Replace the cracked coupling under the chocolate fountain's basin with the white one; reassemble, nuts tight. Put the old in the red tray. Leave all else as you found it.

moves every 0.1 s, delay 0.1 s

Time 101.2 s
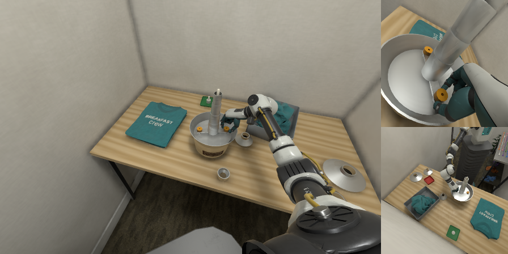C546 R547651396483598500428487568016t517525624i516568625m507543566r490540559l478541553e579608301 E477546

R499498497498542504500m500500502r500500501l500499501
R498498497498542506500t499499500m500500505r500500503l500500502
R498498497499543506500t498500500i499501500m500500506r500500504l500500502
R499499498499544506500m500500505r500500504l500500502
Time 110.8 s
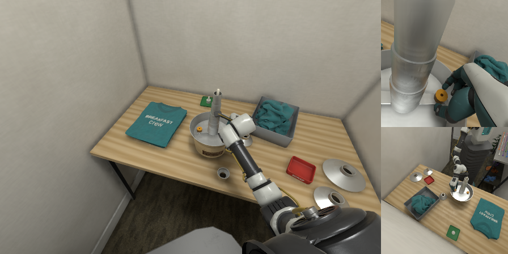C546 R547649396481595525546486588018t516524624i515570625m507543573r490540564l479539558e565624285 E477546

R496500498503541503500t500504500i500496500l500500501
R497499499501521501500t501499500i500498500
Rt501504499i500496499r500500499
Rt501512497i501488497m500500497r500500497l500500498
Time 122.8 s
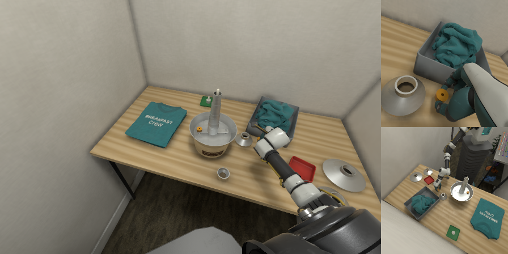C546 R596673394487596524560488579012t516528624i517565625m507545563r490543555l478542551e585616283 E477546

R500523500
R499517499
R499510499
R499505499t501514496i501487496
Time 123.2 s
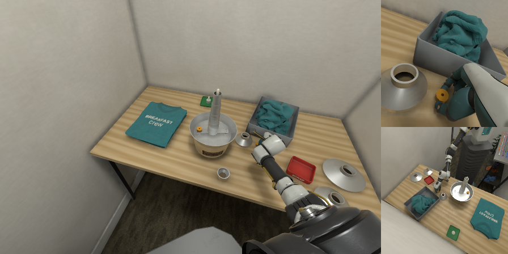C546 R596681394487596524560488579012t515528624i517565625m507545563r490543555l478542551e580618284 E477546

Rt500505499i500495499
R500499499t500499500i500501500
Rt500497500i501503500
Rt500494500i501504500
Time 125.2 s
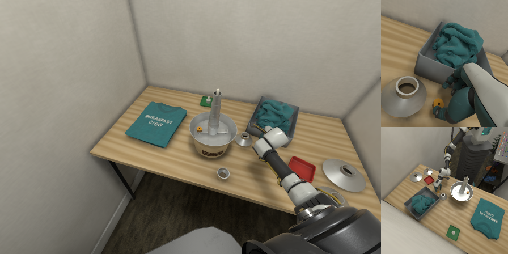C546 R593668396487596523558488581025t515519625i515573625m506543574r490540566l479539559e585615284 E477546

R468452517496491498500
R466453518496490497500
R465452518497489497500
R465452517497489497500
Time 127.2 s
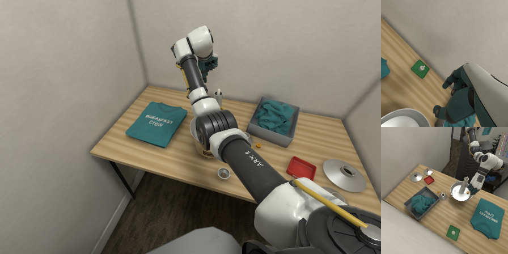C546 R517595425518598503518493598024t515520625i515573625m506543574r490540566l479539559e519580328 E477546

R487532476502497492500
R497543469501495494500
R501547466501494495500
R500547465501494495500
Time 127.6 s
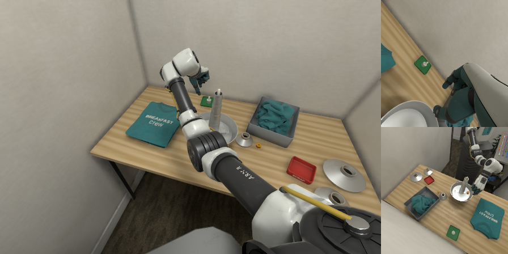C546 R512609416528596507513489598024t515520625i515573625m506543574r490540566l479539559e513593319 E477546

R500547465501494495500
R500547466501494495500
R501545467501495495500
R501537472500496496500
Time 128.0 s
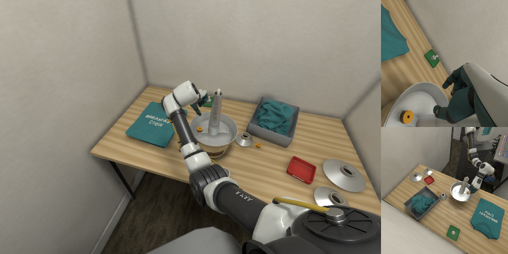C546 R513630402535593512503486599024t515520625i515573625m506543574r490540566l479539559e515615300 E477546

R501527479500497497500
R501514488500498498500
R500506494
hold
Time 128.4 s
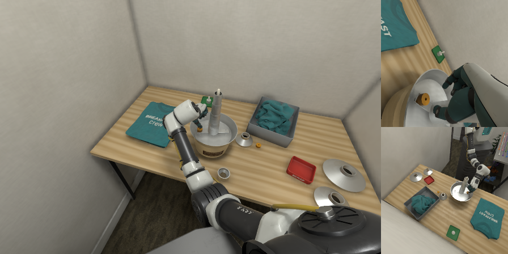C546 R513638396537592513500486599024t515520625i515573625m506543574r490540566l479539559e516620293 E477546

hold
hold
R499513499
R499528499t500501500
R499532498t501506499i501495499
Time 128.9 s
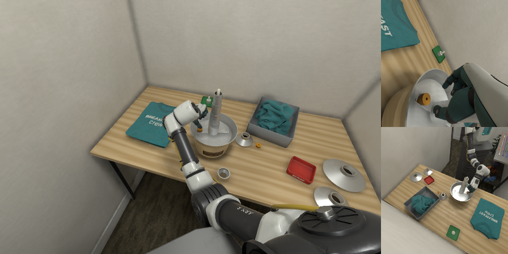C546 R513642396537592513500487599024t515520625i515573625m506543574r490540566l479539559e517621292 E477546

R499522499t500505500i500496500
R500511499t500505500i500496500
R500503499t499504500i499497500
Rt500501500i500496500
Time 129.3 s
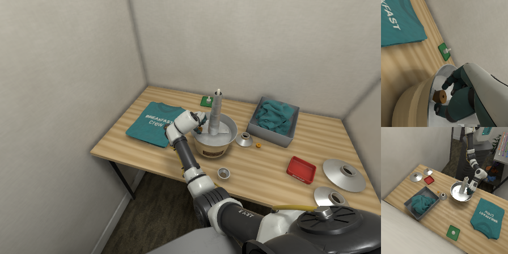C546 R513651396537592512500487599018t515524624i515570625m506543574r490540566l479539559e518622291 E477546

Rt500499500i500496500
Rt500499500
Rt500505499
Rt501514497i501491497m500500498r500500498l500501498
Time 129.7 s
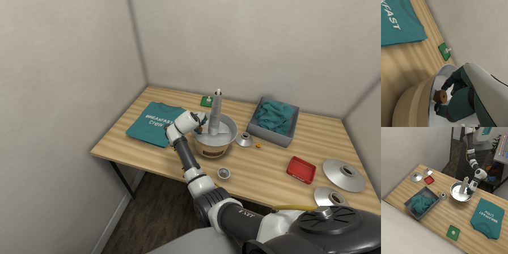C546 R513651396537592513500487599016t515524625i516566625m506543574r490540566l479539559e518622291 E477546

Rt502521495i502484495m500500497r500500497l501500497
Rl501501497
R499498499501497500500m500500497r500500497l501501497
R499498498501482498500t502520494i502484495m500500497r500500497
R499498496501465495500m500500497l500500498
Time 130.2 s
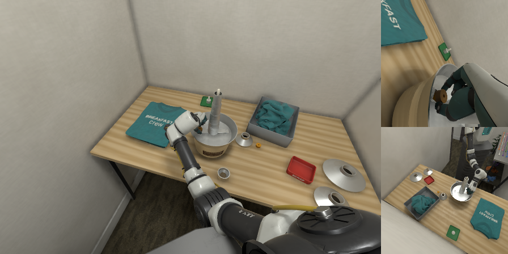C546 R513651396537592513498486599012t514527624i515564625m506543571r490540563l479540556e518622291 E477546

R501499496502455494500m500500497r500500497l500500498
R501499496503452495500m500500497l500500498
R502498496504454495500
R502498496505456496500t502516495i503485495m500500498r500500498l500500498
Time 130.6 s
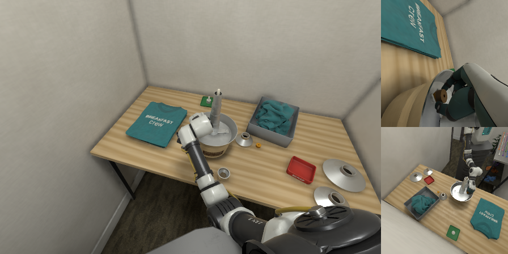C546 R513651396528589537440487579012t515528624i515565625m506543566r490540559l479540553e534628285 E477546

R501498497504468498500t500506498i501494498m501500500r500500499l500500499
R500499498502482499500t498499500i500501500m500500501r500500501l500500501
R498499500499505501500t497496500i500502500
R497500502497526503500t497495500i500503500
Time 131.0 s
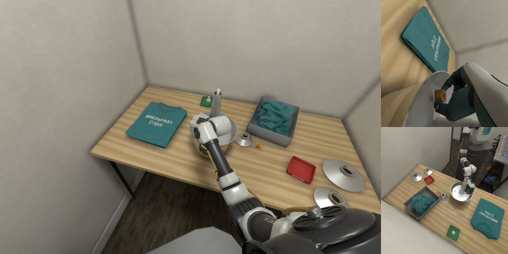C546 R513650396516586549415487551013t517527624i515567625m506543566r490540559l478540553e542628286 E477546

R496500503496540504500
R497498502496546505500m500500502r500500501l500500501
R497497502497549505500i500501500m500500504r500500503l500500502
R498498502498551506500i500501500m500500506r500500504
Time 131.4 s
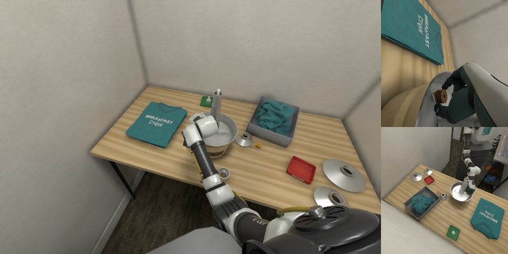C546 R513651396532590530455486588019t515523624i515570625m506543567r490540560l478540554e525626287 E477546

R499498502499552506500i500501500m500500502r500500504
R500497502501554506500m500500502r500501503l500500502
R500497502502554506500t500504500i500496500m500501503r500500503l501499504
R501497502503550505500
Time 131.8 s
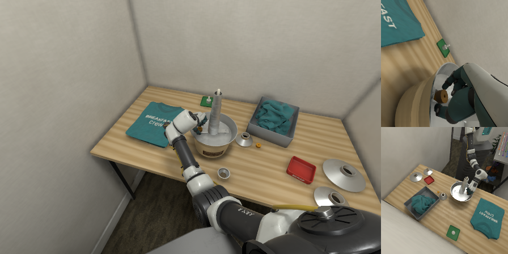C546 R513651396535594504526487596019t515523624i515571625m506543571r490541564l478540556e514616298 E477546

R501496501503546504500
R501496500503536503500t501498500i500496500m500500501
R501496499502520501500t501503499i500497499m500500499r500500499
R501498498500499500500t501511498i501491498m500500497r500500497l500500498
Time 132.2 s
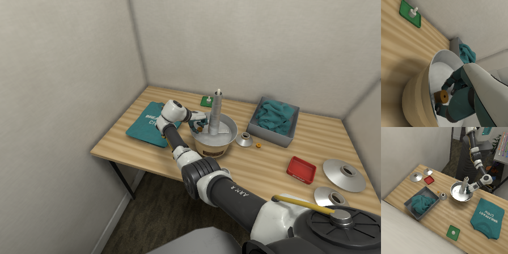C546 R513651396528595490571486569016t514525624i515567625m506544574r490540566l479539559e509605308 E477546

R499499497498477498500t502519496i503484495
R498499496497463496500t501517496i502486496m500500497r500500497l501500497
R499499496497455495500t501518495i502485495m500500497r500500497
R499499496498451494500i502483494m500500497r500500497l501501498
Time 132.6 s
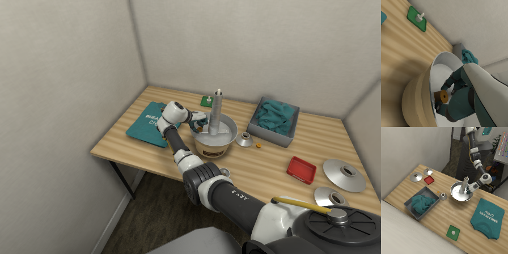C546 R513651396533594496548487587012t516528624i516565625m506544571r490540563l479539557e513615299 E477546

R500499496499448493500m500500497r500500497l500500498
R501499495501448493500m500500497r500500497l500500498
R501499495502448493500
R502499496503449493500m500500497r500501497l500501498
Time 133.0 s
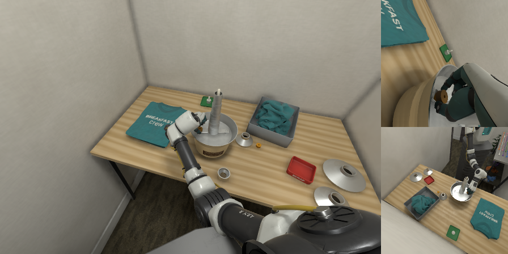C546 R513651396536591520479487597012t516528624i516564625m506544567r491540559l479539554e523625287 E477546

R503499496504450494500
R503499497505453496500t500515496i501485495m500500498
R502498498504465497500t500507498i501493498m500501500r500500501
R502498499503479499500t500499500i500501500m500500502r500499501l500499501
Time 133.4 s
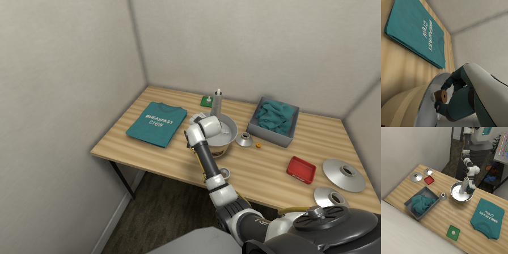C546 R513651396524588542428487569012t516528624i516565625m506544565r491541557l479540553e536628285 E477546

R500498500500502501500t499497500i500502500m500500502
R498499502498525503500t498496500i500502500
R496498503496540504500t499497500
R496498502496547505500
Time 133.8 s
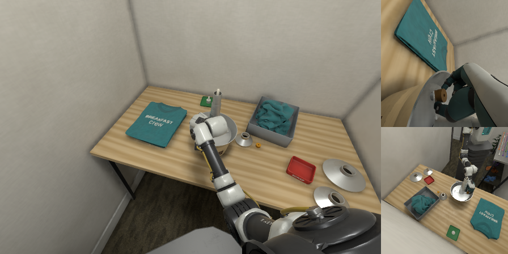C546 R513651396523587543427486567016t516525624i516568625m506544566r491540558l479539553e537628285 E477546

R497497502497550505500t500499500i500502500m500499503r500500503l500500502
R498498503498551506500t499499500i499502500m500499505r500500504l500500503
R499497503500553506500i499503500m500500506r500499503
R500497503501553506500t499499501m500500505r500500502
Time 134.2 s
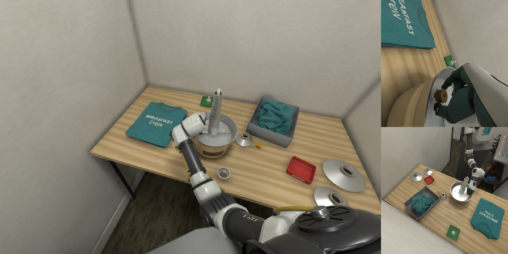C546 R513651396536592517486487598018t516524624i516569625m506543569r491540561l478539555e521624289 E477546

R500497502502552506500t499503501i499497501r499501504l501500504
R500497501503548505500m500500502
R501497500504544504500t500505500i500495500
R501497500503531503500t501503499
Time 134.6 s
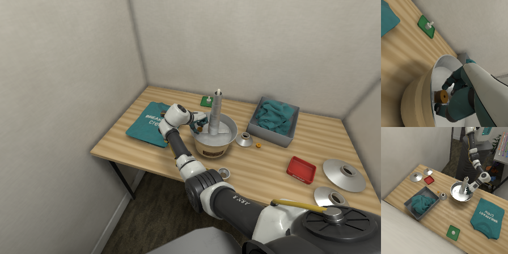C546 R513651396532595494554487583016t515525625i515569626m507543574r490540565l479539559e511611302 E477546

Rt501508498i501493498m500500499r500500499l500500499
R500498498499492499500t502515496i502486496m500500497r500500497l500500497
R499498498498473497500t502520494i503482494
R498498497497460496500m500500497r500500497l501500497
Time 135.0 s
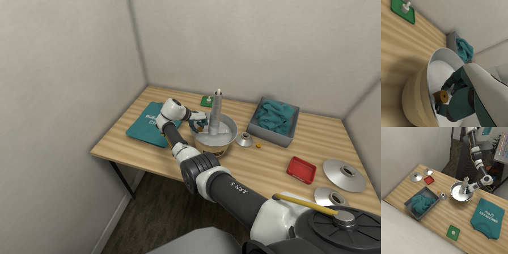C546 R513651396528595489572487568013t515527624i515565625m507543573r490540565l479539559e509605308 E477546

R498498496498453495500t502521494i503483494m500500497r500500497l501501498
R499498496499450494500m500500497l501501498
R499498496500449493500t502520494m500500497r500500497l500500498
R500498496501449492500m500500497l500500498
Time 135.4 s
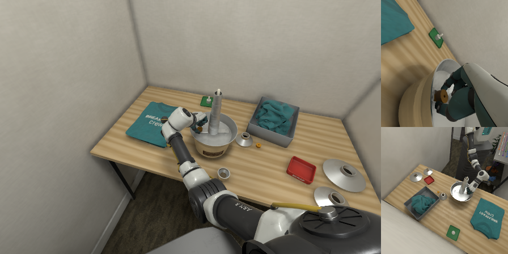C546 R513651396536593506518487597011t515528624i516564625m507543569r490540561l479540555e516619294 E477546

R501499495502448493500m500500497r500501497l500500498
R501498495503449494500
R502498496504452495500m500500497r500501498l500501498
R502498497504457496500t501515496i501486496m500500498
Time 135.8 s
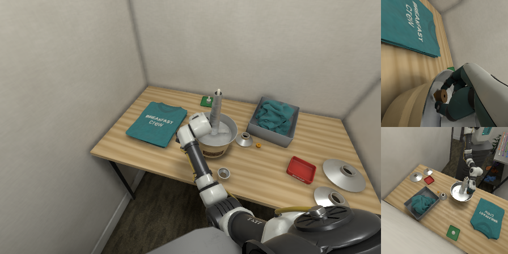C546 R513651396531589533449486585011t516528624i516565625m507543566r490541558l479540553e529627285 E477546

R501498497503469497500t500505499i500495499m500500501r500499500l501500500
Rt499499500i500501500r500500501l500499501
R499499500499510501500t499497500i501503500r500500501
R497499502497530503500t499496500i501503500
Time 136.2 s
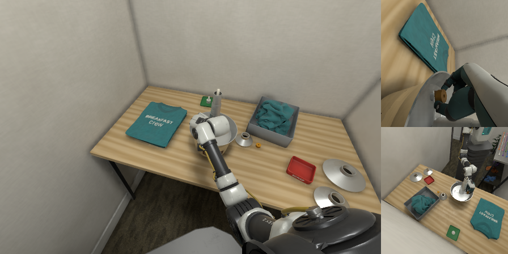C546 R513650395518586547418487556013t517527624i516566626m507543565r490540558l479541552e541628286 E477546

R496499502496543505500t499497500
R497498502496548506500t499497500m500500501r500500501l501500501
R498498503497551506500i499501500m500500505r500500502
R499498503498553506500i498502500m500500506l500500502
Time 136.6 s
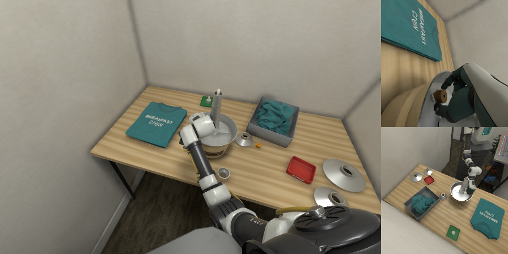C546 R513651396532590530456486589018t516524624i517569626m507543566r490541558l478540553e527627286 E477546

R499498503500554506500m500500506r500501504
R500498502501554506500r500500504l500500502
R501497501502551505500t500505500i500495500m499500503r500499505l501499505
R501497501503547505500
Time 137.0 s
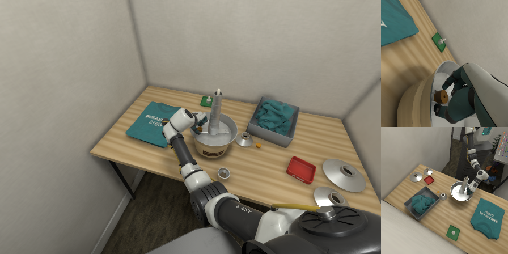C546 R513651396534594500536487592020t515523624i515571626m507543573r490541563l478540556e512614300 E477546

R501497500504541504500i500494500
R501497499503526502500t500501500i500498500
R500497499501511501500t501507498i501493498m500501498r500501499l500500499
Rt501514496i502486495m501500497r500500497l500500497
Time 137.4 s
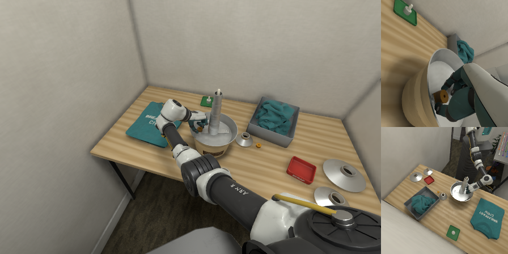C546 R513651396528596490574486566014t515525624i515566626m506543574r490540566l479539560e509604309 E477546

Rt502519494i503482493l501500497
Ri502484494m500500497r500500497
Rt502519495i502483495m500500497r500500497l501501497
Rm500500497
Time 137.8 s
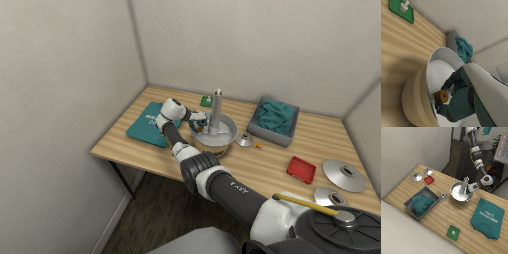C546 R513651396527596489575487565012t515527624i516564625m506543571r491540562l479539557e508603309 E477546

R499496499m500500497r500500497
Ri503482494m500500497r500500497l500500498
hold
Rt503517495i502484494m500500497r499501498l500500498
Rt503516495i502485495m500500497l500501498
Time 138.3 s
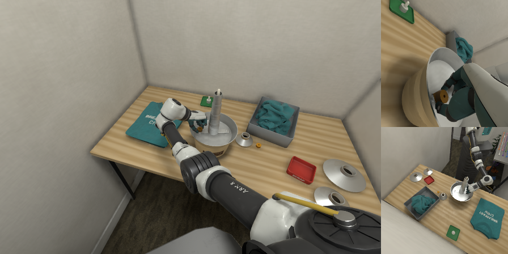C546 R513651396527596489575487565012t514527624i516564625m507543566r491540558l479540553e508603309 E477546

Rt503516496i502486496
R499496498499491499500i503486495m500501498r500501499l500501499
R499496498498475497500t503518495i503484495r500501499
R499497497498462496500
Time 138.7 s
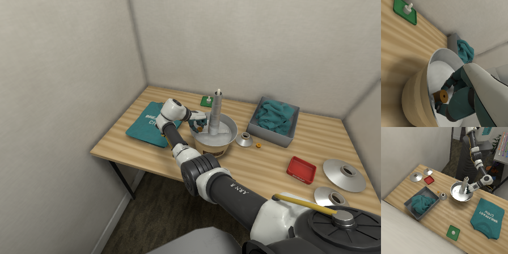C546 R513650396530595491565487575012t516527624i516564625m507544563r490541557l479541551e510608305 E477546

R498497497498454495500t501517495i501485495m500501500r500501499
R498497496498451494500
R499497496499449493500
R500497496501449493500
